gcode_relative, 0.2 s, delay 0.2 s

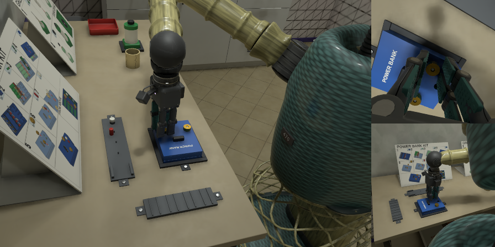R 559 -86 55, 0 0 -100, 17 -99 0, 26. Camera 743 566 609, -28 -73 -62, -95 29 9

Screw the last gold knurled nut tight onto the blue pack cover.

G91 G1 X0.2 Y-0.3 Z-0.2 A0.0 B0.0 C0.0 S1.5
